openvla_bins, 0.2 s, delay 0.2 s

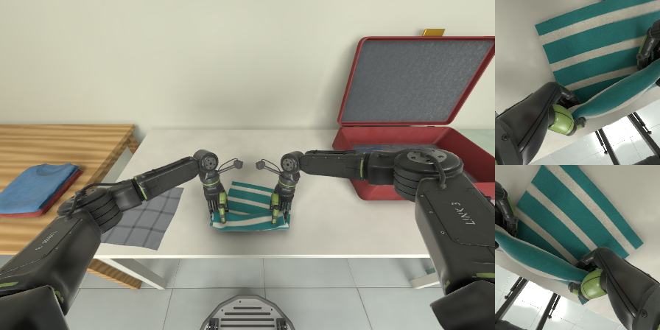R 92 196 623, -20 96 -19, 0 20 98, 17, tips 16 31 125, 21 63 126, 4 63 125, -13 58 122, -27 59 110. L -82 192 625, 18 96 -19, -1 -19 -98, 16, tips 15 -32 125, 21 -63 126, 4 -63 125, -13 -64 122, -28 -65 109. Base. Head 0 46. Camera 625, 0 -69 -72

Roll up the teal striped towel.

127 126 131 146 128 128 78 128 124 128 128 131 128 129 131 128 129 130 127 128 130 127 128 125 131 146 128 129 60 128 132 128 128 124 128 128 125 128 128 126 128 128 126 128 128 128 128 128 128
